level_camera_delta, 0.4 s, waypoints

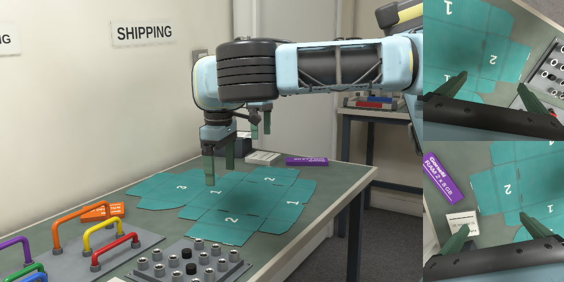R 148 337 1349, 0 99 -11, -43 -10 -90, 110. L 9 339 980, 0 100 0, -42 0 -91, 110. Base. Camera 1265, -1 26 97, 100 4 0

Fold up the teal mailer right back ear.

R464471478512498500500 L500499500500500500500 B500500500
